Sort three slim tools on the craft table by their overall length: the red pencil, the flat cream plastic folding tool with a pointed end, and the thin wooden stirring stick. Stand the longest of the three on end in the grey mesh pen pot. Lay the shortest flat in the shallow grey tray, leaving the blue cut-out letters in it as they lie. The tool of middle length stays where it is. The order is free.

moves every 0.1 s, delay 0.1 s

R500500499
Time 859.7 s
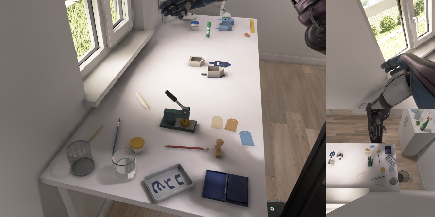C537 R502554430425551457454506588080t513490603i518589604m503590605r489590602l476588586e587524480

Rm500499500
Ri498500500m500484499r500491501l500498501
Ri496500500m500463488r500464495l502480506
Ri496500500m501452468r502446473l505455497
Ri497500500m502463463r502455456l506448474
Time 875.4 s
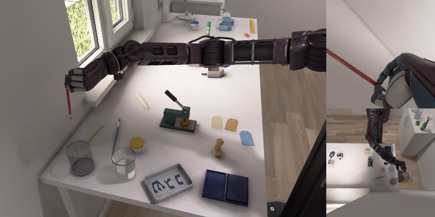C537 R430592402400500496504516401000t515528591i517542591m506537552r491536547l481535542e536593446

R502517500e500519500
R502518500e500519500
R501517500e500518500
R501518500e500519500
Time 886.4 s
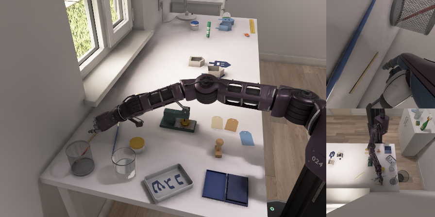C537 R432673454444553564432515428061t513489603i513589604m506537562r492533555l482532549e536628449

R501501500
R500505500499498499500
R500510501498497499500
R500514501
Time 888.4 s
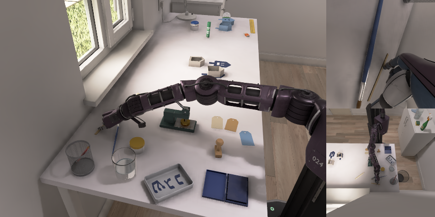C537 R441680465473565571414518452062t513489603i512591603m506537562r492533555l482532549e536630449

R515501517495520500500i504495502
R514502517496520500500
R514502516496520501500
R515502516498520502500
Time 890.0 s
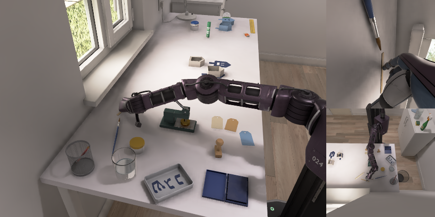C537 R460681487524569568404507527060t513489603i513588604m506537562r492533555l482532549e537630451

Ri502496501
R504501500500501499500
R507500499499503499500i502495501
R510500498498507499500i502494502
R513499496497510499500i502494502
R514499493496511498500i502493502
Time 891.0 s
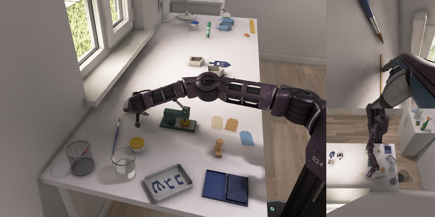C537 R467681482537574556411512544057t513489603i512582606m506537562r492533555l482532549e537628452

R506498480492504499500
R506499478490502500500
R507498475487500501500i503499500
R507498471484498502500
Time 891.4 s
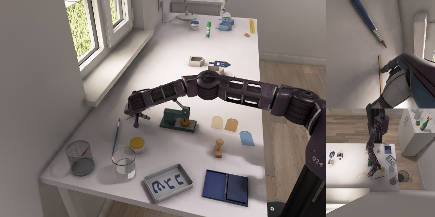C537 R469680475540579547413516547056t513489603i512580606m506537562r492533555l482532549e538626453

R507498469483497503500i503501500
R506499468483498504500
R505499469483499505500
R504500469483499505500
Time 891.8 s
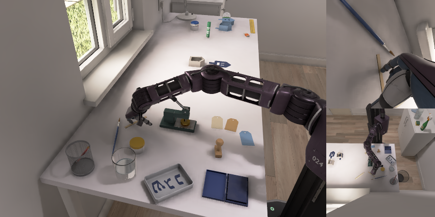C537 R471679460533591526410521539057t513489603i513582606m506537562r492533555l482532549e542624461

R503500470485500505500i502499500
R503500471487501504500
R503499475489502503500
R502495482492502502500i501500500
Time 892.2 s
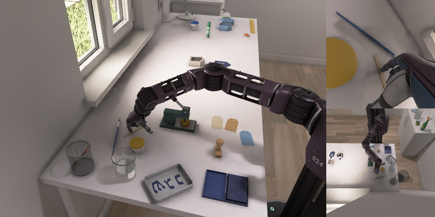C537 R472679448526596508409522535057t513489603i514581606m506537562r492533555l482532549e544624464

R502489491
R501486497498500500500i499503499
R501488499i498507498e500493499
R501491499i498507498
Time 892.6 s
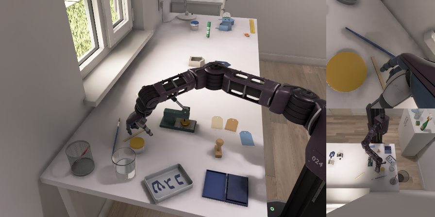C537 R472676444525597502409523535057t513489603i515581606m506537562r492533555l482532549e544624464

hold
Ri499502500
hold
hold
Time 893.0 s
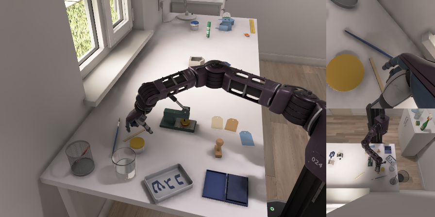C537 R472674444525597502409523535061t513489603i513589604m506537562r492533555l482532549e545622464

hold
hold
R499500499
hold
hold
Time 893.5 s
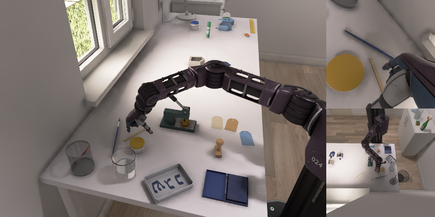C537 R472674444525597502409523535061t513489603i513589604m506537562r492533555l482532549e544622464

R501499500
hold
Rt500507501i500494502
R500500500500502501500t500512498i500489496
R500500502501505503500t500515492i500488495
R499501504501508504500t500513488i500489488
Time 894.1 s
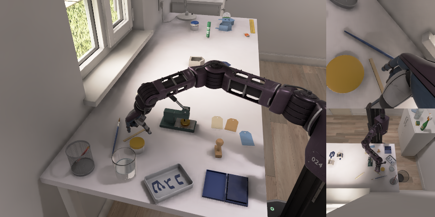C537 R472674444524597501409522536051t513495604i513583606m506537562r492533555l482532549e544622464

R499502506501511506500t500511489i500490489
R498504507502514507500t500511493i500490492
R497504508502516508500t501510497i501490497
R497504508502517508500
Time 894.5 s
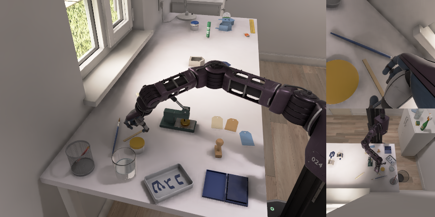C537 R470676447515599500416513552025t513513591i513566592m506537562r492533555l482532549e545623465

R498504508501517508500i501495500
R498503506501515508500t500501500i501497500
R498503506501513507500i500498500
R499502504501509504500t500501500
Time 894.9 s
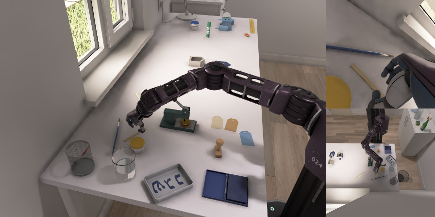C537 R469677450505600499428504569017t514518591i514560592m506537562r492533555l482532549e545624465

R499500502501505503500t500500499i500497499
Rt500506498i501493497m500500498r500501498l500501499
Rt500501500i500501500m499500500r500501500l500501501
Ri500502501m500500501r500500501l500500501
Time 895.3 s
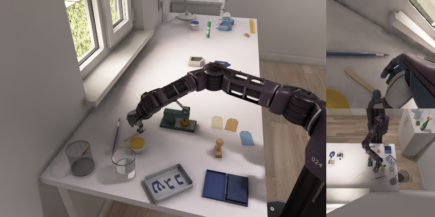C537 R468678451500600500434500575012t514521590i515555590m506537561r492534554l482533549e544625464

hold
R501501500
R501505500
R501509500500501500500
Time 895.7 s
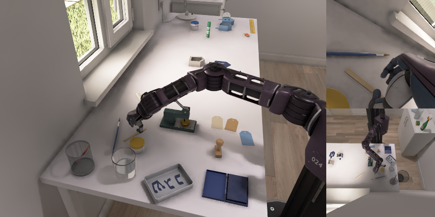C537 R468678451500600500434500575015t514520591i514558592m505537563r492534556l482533550e544625464

R501512499
R501513499
R501512500
R501509500
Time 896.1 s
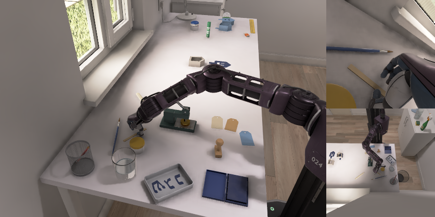C537 R468684451500600500435500576015t514520591i514558592m506537563r492534556l482532550e544627463

R501506499
R501504499
hold
Ri499501501
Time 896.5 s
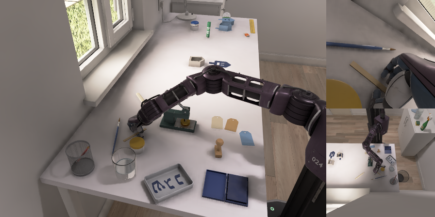C537 R468685451499600500435500576014t514520590i514558591m506537563r492534556l482532550e544627463

hold
hold
Rt501504500i500496501
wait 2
Rt500503500i500496501
Rt500502501i500496501
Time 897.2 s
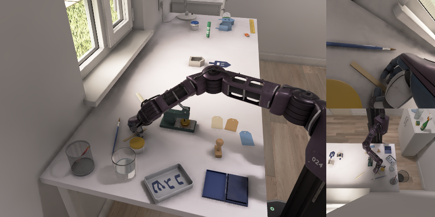C537 R468685451499600500435500576009t514524590i515555590m506537563r492534556l482532550e544627463

Rt500502501
Rt500497501i500496501
hold
Rt501500500i500500501
Rt500504499i500498499m500500498r500500498l500501498
Rt501507498i501496498m500500497l501500498
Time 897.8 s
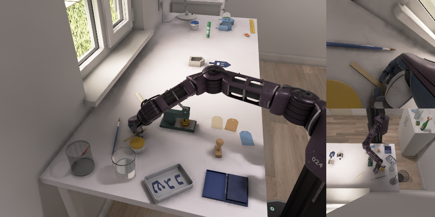C537 R468685451499600500435500576006t515525590i515550590m506537563r492534556l482532550e544627463

Rr500500497
Rt501505499i501496499m500500497l501500498
Rm500500497r500500498
Rt500504499r500500498l501500498
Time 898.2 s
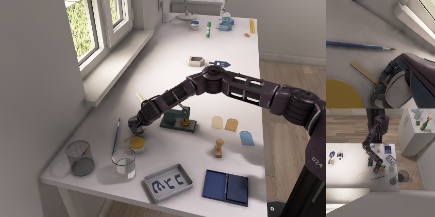C537 R468686451500600500435500576001t515528589i516548589m506537560r492534553l483533548e544627463

Rt500505499i500495499m500500497r500500498l500500498
Rr500500498
hold
R501500500m500500498r500500498l500500498
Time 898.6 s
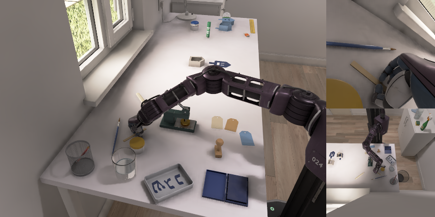C537 R468686451499600500435500576001t515529589i516548590m506537556r492533551l482533546e544627463

R501498500
R501495500t501506498i501494498m500500498r500501498l500501498
R501490500
R501484499
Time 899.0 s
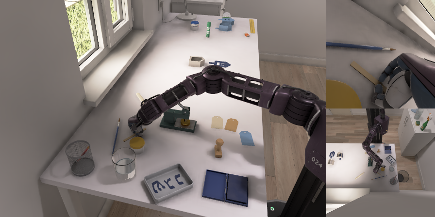C537 R468684451500600500435500576001t515529590i516547591m506537554r492534549l482533544e544627464

R501480499t500508497i501493497m500501499r500501499l500501499
R501479499e502490501
R501482499e499489499
R501489500t501507496i501494496r499501499
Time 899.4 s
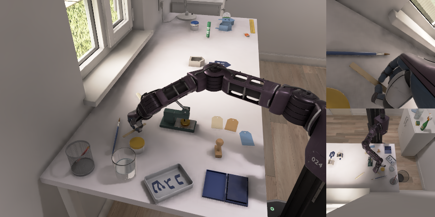C537 R468677451500600500435500576001t514529591i515547592m506538553r492535548l482535543e544623464

Rt501506497i501495497
Rt501504498i501496498m500500501r500501500l500500501
Ri501497498m500499502r500500501
R501499499t501503498r500500502l501500502
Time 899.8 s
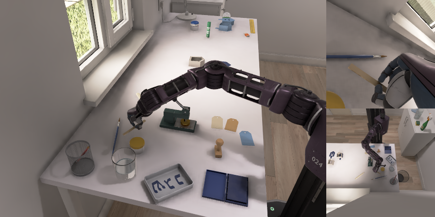C537 R468675451500600500435500576001t514529591i516547592m506538553r492536547l482535543e544623464

R501498498500498501500m500499502
R502495497500496504500m500500502r500499502l501499502
R503492495501494507500t501505498i501496498m500500501r500500501
R504489494501491509500t501507497i501495497m500500499r500500499l500500499
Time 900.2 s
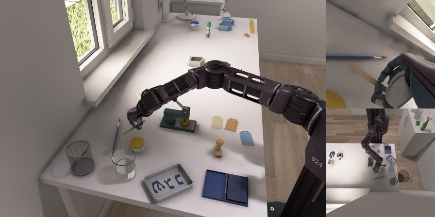C537 R468674451496600500432498573001t515528591i516547591m506537556r492535550l482534545e546623467

R504486493501488511500
R505485492501487512500i500494497m500500498r500501498
R505485490501487513500m500501498l500501499
R505486490502487513500
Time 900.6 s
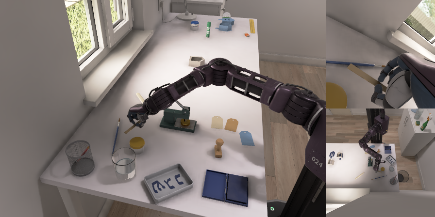C537 R469668448480598500422484560001t515529591i516547591m506537554r492536548l482534544e553624474

R505486489503486513500
R506486488503486513500t501506497i501495497r500500499
R506486488504486512500t501505498i501496498
R506487487505486512500m500500501r500499500
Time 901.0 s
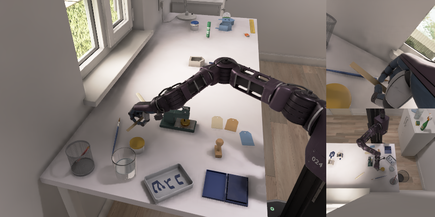C537 R470663443464593498416469545001t515529591i515547591m506538553r492536548l482535543e557626478

R507488485506486511500l500499501
R508488484506486511500m500499502r500500501
R508488483507486511500
R508489482508487510500r500500501
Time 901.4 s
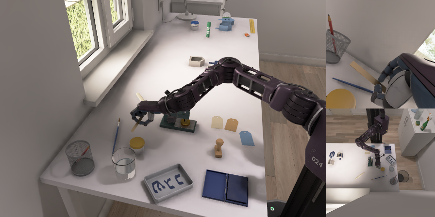C537 R472657437450586497416452524001t515529591i516547591m506538554r492535548l482535544e562628482

R508491480509486509500t500504498l501500501
R509492478509486508500m500500501
R510493478510486506500r500500501
R511493477511486505500i500497499
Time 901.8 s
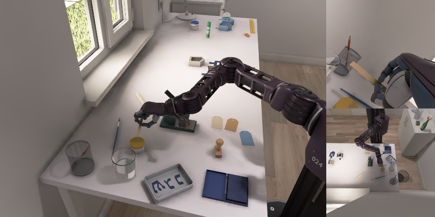C537 R475653429439579496421439500001t515529591i516547591m506537555r492535549l482534545e564628483

R512494476511485504500
R512496474511485503500
R512498475511486501500t500503498
R513499475512486500500m500500501l500500501
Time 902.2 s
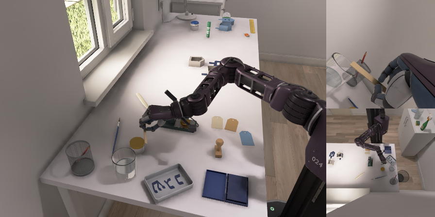C537 R480651419435576496427436474001t515529591i515547592m506537556r492535550l482534545e564628483

R513501476512485498500r500499501
R512502477511485496500m500500502l500499501
R512503478511485495500
R511505479511486494500i501497498
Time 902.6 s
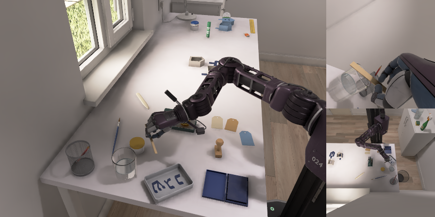C537 R486651408439579495435447446001t515529591i515547592m506537557r492534550l482534546e561627481

R510506481510486493500
R510508483509486492500m500500499
R510508484509486491500t500504498i501496498
R509508485508486490500t500505498m500500498r500501499l500501499
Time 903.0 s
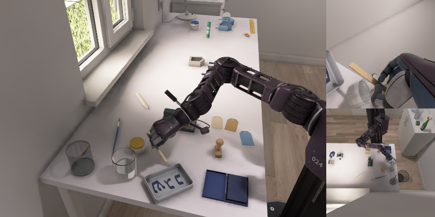C537 R490655401448586496444462426001t515529591i516547592m506537557r492534551l482533546e557625478

R508509487508486489500i500495497
R507511488507486489500m500500498r500501498l500501498e491491490
R507511488506486489500e490490489
R506510490506486489500i501496498
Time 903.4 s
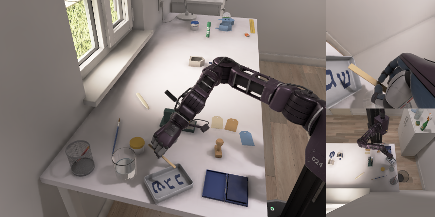C537 R494659395463593496456479413001t514528591i516547591m506537555r492535549l482534545e553622474

R505511491505486488500
R505512491504486488500
R505512491504486487500t501504498m500500501r500500501l501500501
R505512492503486487500
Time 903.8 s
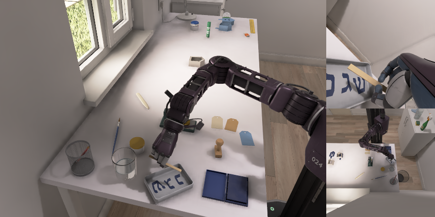C537 R496664392478598497470491405001t514529591i516547591m506537555r492535549l482535544e549621470

R504512493502486487500i500497498
R504512494502487488500
R504511494502488489500t500504498
R503509494501490491500
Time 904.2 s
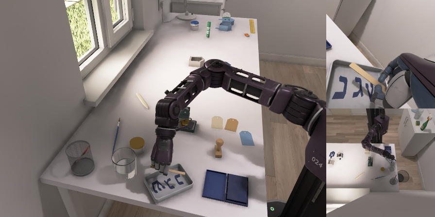C537 R498670389500600499491499400001t515528591i516547591m506537556r492535550l482535545e542621460

R502506496500493493500t500505497i501496498
R502504498500496496500t500506497r499500499
R502502499500498498500m500500499l500500499
Ri501495498
